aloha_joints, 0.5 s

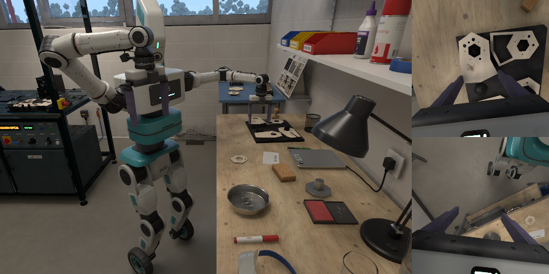R joints -14 137 37 99 -43 95 -147, 378 -294 307, 0 0 -100, 0 100 0, 128. L joints 75 85 -74 95 89 -92 -38, 393 519 43, 0 0 -100, 74 67 0, 103. Torso joints 387. Base. Camera 1037 -814 592, -57 71 -41, 79 62 -2
[1.311, 1.490, -1.285, 1.664, 1.548, -1.601, -0.669, 0.80, -0.244, 2.387, 0.648, 1.733, -0.747, 1.665, -2.566, 1.00, 0.387, 0.000, 0.000, 0.000]

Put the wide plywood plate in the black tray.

[1.280, 1.485, -1.302, 1.658, 1.540, -1.553, -0.669, 0.73, -0.244, 2.388, 0.648, 1.733, -0.747, 1.665, -2.566, 1.00, 0.387, 0.000, 0.000, 0.000]
